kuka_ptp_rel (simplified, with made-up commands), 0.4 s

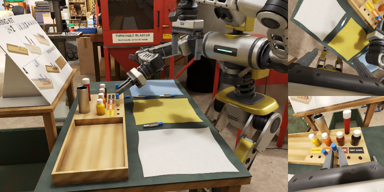R joints 61 52 -69 128 -163 91 -99, 505 -225 93, 82 -21 -54, -25 -97 0, 16. L joints 126 16 -88 95 -54 98 -98, 342 7 275, 0 0 -100, 0 -100 0, 110. Torso joints 306. Base. Camera 937 634 453, -51 -78 -37, -83 55 -1

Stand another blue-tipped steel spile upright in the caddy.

R: PTP_REL {A1 2.29, A2 0.57, A3 -4.31, A4 -0.29, A5 -0.30, A6 -1.20, A7 2.67}
R: GRIP(0.0)
